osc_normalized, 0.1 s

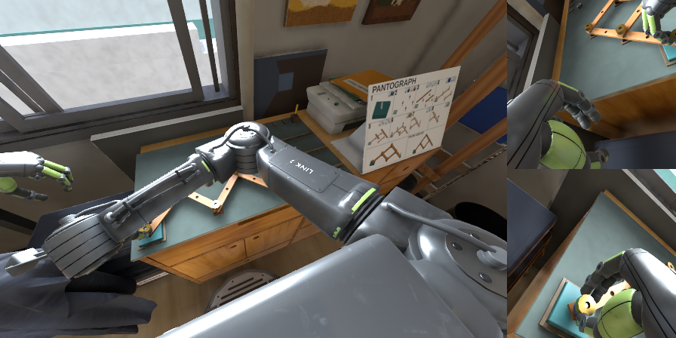R 347 183 58, 1 1 -100, 100 0 1, 19, tips 14 28 124, 23 63 125, 6 62 125, -10 43 56, -22 42 51. L 486 363 134, 0 0 -100, -34 94 0, 33, tips 15 -23 124, 23 -71 126, 6 -70 125, -10 -40 66, -21 -39 59. Base. Head -21 51. Camera 93 -25 501, 58 -23 -78, -36 -93 0

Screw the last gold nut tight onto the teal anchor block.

[0.001, 0.006, 0.000, -0.010, 0.004, 0.070, 0.53, -0.006, -0.015, 0.000, 0.001, 0.015, 0.000, 0.000, 0.015, 0.000, 0.000, 0.000, 0.000, 0.000, 0.000, 0.000, 0.000, 0.000, 0.000, 0.000, 0.000, 0.000, 0.32, 0.000, 0.000, 0.000, 0.000, 0.000, 0.000, 0.000, 0.000, 0.000, 0.000, 0.000, 0.000, 0.000, 0.000, 0.000, 0.000, 0.000, 0.000, 0.000, 0.000]
